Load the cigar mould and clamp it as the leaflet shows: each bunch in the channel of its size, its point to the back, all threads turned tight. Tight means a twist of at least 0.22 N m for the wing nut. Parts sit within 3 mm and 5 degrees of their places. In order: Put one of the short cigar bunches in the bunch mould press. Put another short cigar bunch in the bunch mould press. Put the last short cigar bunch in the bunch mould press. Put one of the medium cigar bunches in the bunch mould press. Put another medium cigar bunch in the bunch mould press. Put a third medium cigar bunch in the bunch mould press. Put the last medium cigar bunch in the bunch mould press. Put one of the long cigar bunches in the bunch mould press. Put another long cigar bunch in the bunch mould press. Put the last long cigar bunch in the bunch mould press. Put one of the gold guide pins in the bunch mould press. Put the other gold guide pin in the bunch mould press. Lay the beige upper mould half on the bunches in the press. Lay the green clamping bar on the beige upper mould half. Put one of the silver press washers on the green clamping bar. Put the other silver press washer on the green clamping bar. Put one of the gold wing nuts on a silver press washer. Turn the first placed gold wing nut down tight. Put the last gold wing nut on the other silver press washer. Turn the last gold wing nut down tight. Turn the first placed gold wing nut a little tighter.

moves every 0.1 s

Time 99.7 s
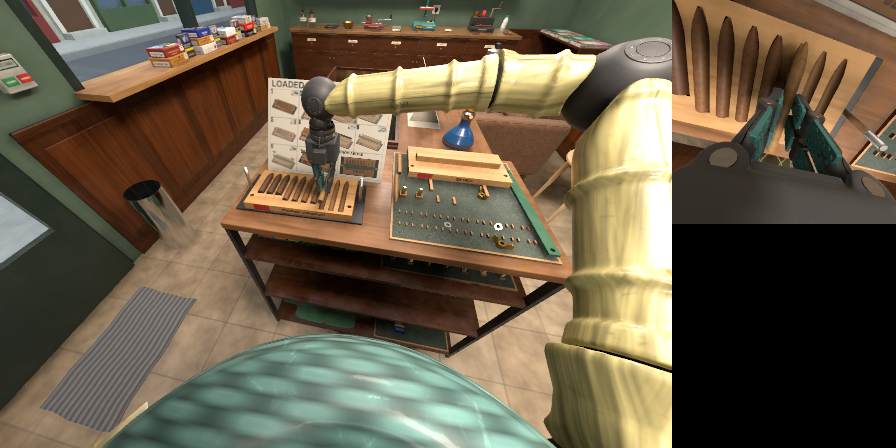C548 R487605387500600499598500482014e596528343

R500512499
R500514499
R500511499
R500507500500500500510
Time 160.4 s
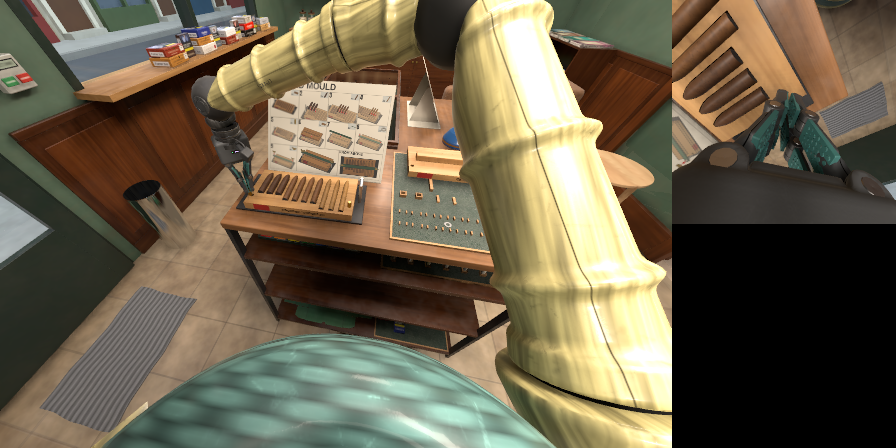C548 R429604386500600500414500449003e532506340

hold
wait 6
R501501501
R502502501
R502504501
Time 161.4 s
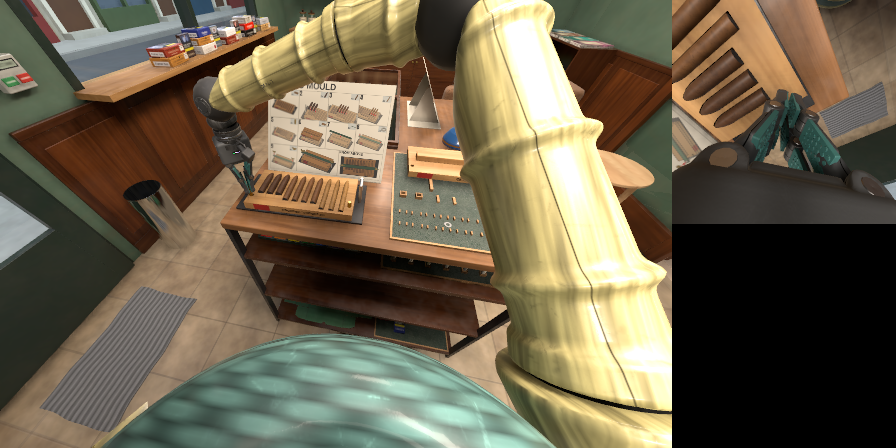C548 R429604386500600500414500449003e533506340

R501505500
R500506500
R500506500
R500506500
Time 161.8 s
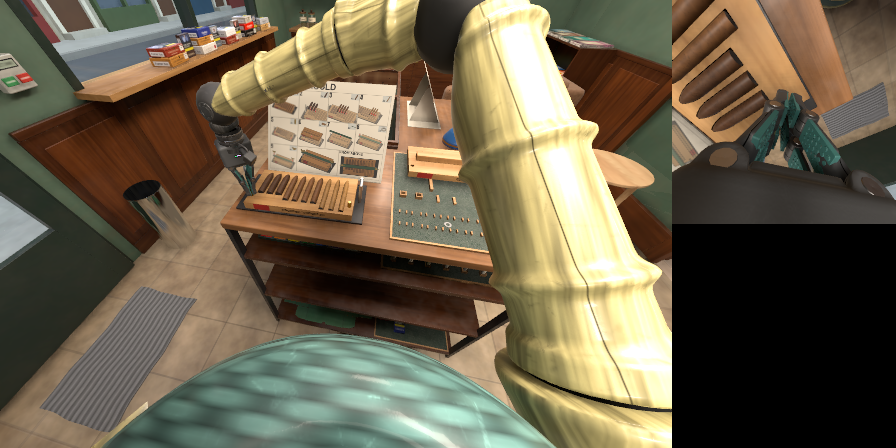C548 R430607387500600500414500449003e533508341

R500505500
R499505499
R499505499
R500503500
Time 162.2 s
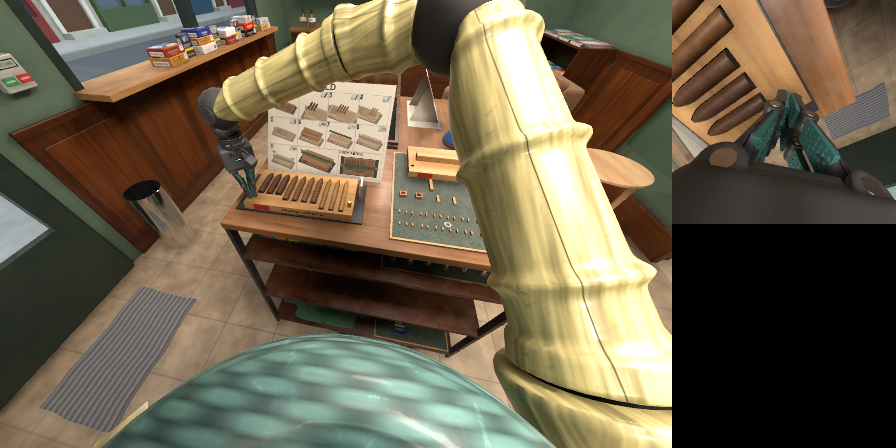C548 R430609387500600500414500449003e532508341

hold
hold
R499500500501500500520
hold
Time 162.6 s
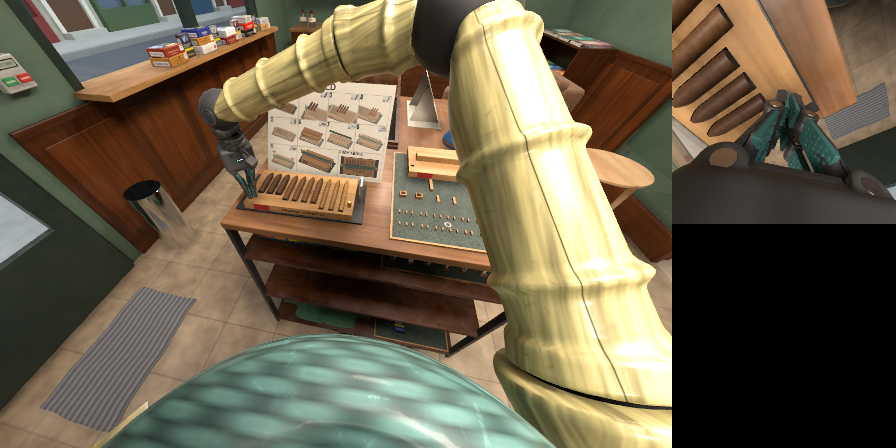C548 R430609387500600501414500449003e532508341

hold
hold
R501500500
hold
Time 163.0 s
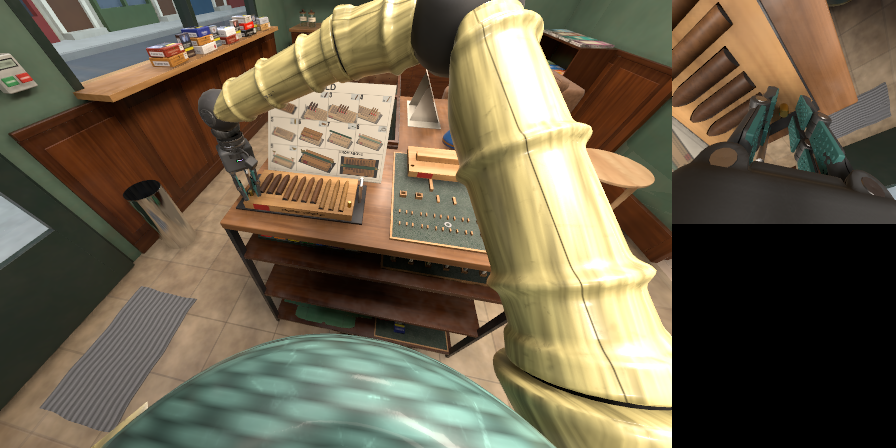C548 R430610387500600501414501449026e532508341

hold
hold
R500495500
R502488500
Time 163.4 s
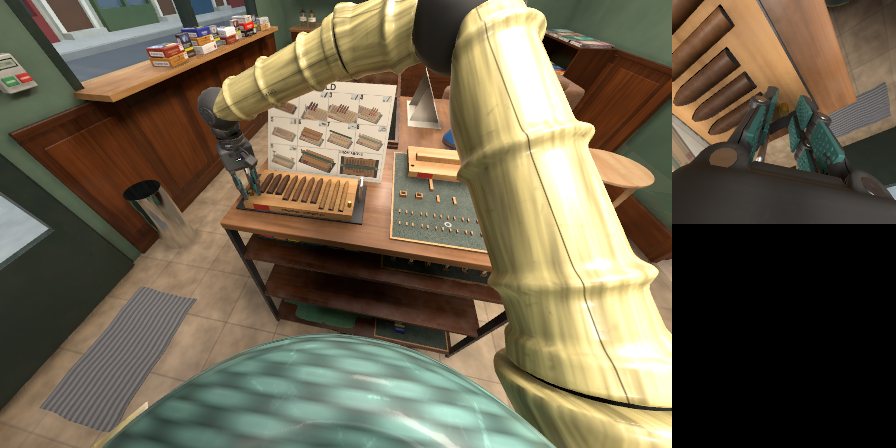C548 R430608387500600501414501449026e532508341

R510476500500498500500
R520465501499497500500e522483492
R537463503499495500500e536480490
R551468504500493500500
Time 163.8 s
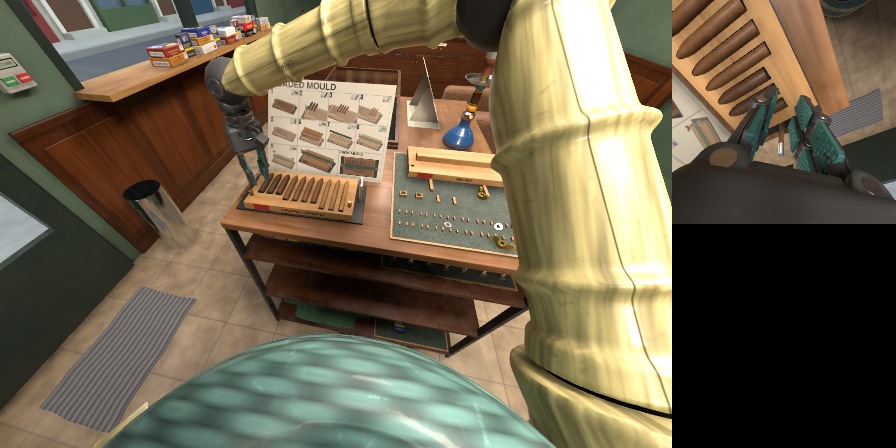C548 R442594387500600501417500444026e542501338

R561481505500492500500
R567492507499491499500
R569499508499491499500
R568500509500491499538
